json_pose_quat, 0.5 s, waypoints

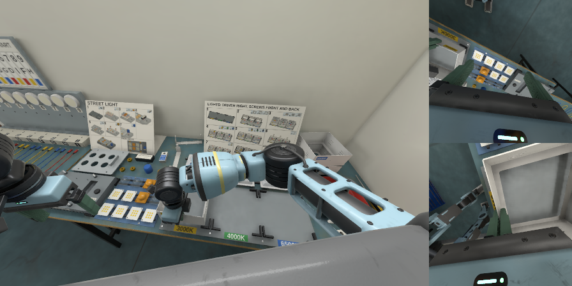R 337 82 90, -2 1 -100, 96 -26 -2, 2. L 311 332 267, 1 0 -100, 1 100 0, 110. Base. Head -8 42. Camera 111 -11 639, 74 -10 -67, -14 -99 0
{"right": {"position": [0.337, 0.082, 0.090], "rotation": [0.009, -0.795, -0.607, 0.003], "gripper": 0.002}, "left": {"position": [0.311, 0.332, 0.267], "rotation": [0.003, 0.003, 1.000, -0.002], "gripper": 0.110}, "base": [0.000, 0.000, 0.000], "head": [-0.140, 0.732]}

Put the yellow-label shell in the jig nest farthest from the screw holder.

{"right": {"position": [0.337, 0.073, 0.081], "rotation": [-0.002, -0.795, -0.607, -0.009], "gripper": 0.000}, "head": [-0.141, 0.730]}
